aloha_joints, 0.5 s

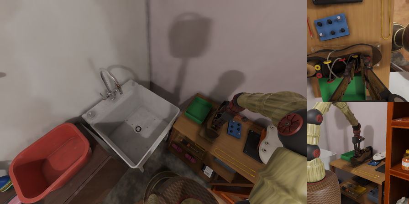R joints -9 16 25 93 -1 45 -80, 593 87 104, 0 -1 -100, -100 1 0, 17. Torso joints 160. Base. Head 39 54. Camera 35 238 841, 46 37 -81, 62 -78 0
[-0.155, 0.283, 0.438, 1.630, -0.010, 0.786, -1.396, 0.13, 0.160, 0.000, 0.000, 0.000, 0.674, 0.941]

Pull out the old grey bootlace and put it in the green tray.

[-0.155, 0.283, 0.438, 1.630, -0.010, 0.786, -1.396, 0.00, 0.160, 0.000, 0.000, 0.000, 0.673, 0.941]
